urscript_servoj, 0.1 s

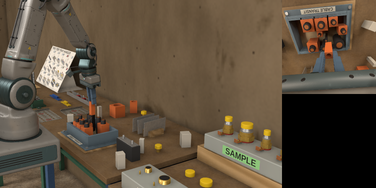R joints -15 14 6 130 -6 31 26, 424 132 164, 11 1 -99, -2 100 1, 19. Torso joints 574. Base. Camera -293 -1347 629, 53 81 -26, 84 -55 1
servoj([-0.2687, 0.2402, 0.1077, 2.2651, -0.1104, 0.5379, 0.4478])
rq_move(212)
set_torso([0.574])
set_base([0.000, 0.000, 0.0000])

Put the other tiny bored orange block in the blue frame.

servoj([-0.2575, 0.2314, 0.1026, 2.3015, -0.1129, 0.5128, 0.4343])
rq_move(255)
set_base([0.000, 0.000, -0.0001])
